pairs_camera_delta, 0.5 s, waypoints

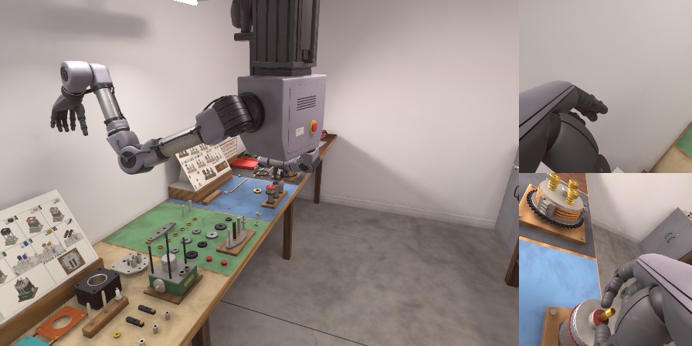R 126 42 1909, -1 94 34, 79 -21 58, 10, tips 16 28 108, 22 63 110, 5 44 68, -11 41 60, -27 38 55. L -646 -152 1122, 0 94 35, 80 21 -56, 96, tips 15 12 123, 26 -105 124, 5 -106 125, -16 -106 122, -40 -102 103. Base. Camera 1618, 0 -94 -35

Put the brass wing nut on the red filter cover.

R: position x=+0 y=-15 z=-5 grip=+2 thumb thumb_x=+0 thumb_y=-1 thumb_z=+0 index index_x=+1 index_y=+3 index_z=+0 middle middle_x=+0 middle_y=-1 middle_z=+6 ring ring_x=+0 ring_y=-1 ring_z=+5 little little_x=+0 little_y=-1 little_z=+4 | base forward=+0 left=+0 turn_left=+0.0
